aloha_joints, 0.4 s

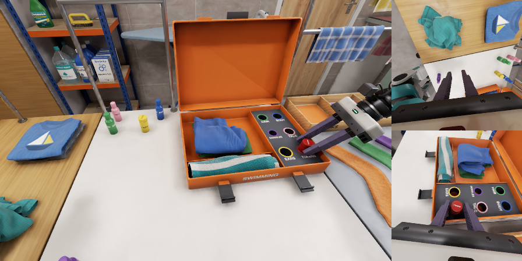R joints 57 63 -50 67 -69 89 -82, 508 -383 856, 9 61 -79, 99 -15 -1, 44. L joints 82 86 -50 116 113 -103 -54, 353 355 1022, 14 -26 -96, 99 2 14, 31. Torso joints 292. Base. Head -5 42. Camera 153 -7 1268, 74 -7 -67, -9 -100 0
[1.423, 1.506, -0.879, 2.028, 1.965, -1.792, -0.935, 0.24, 1.003, 1.103, -0.867, 1.163, -1.206, 1.562, -1.439, 0.34, 0.292, 0.000, 0.000, 0.000, -0.088, 0.734]

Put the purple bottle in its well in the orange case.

[1.423, 1.507, -0.879, 2.028, 1.965, -1.792, -0.935, 0.24, 1.023, 1.112, -0.860, 1.155, -1.204, 1.590, -1.438, 0.34, 0.292, 0.000, 0.000, 0.000, -0.087, 0.734]
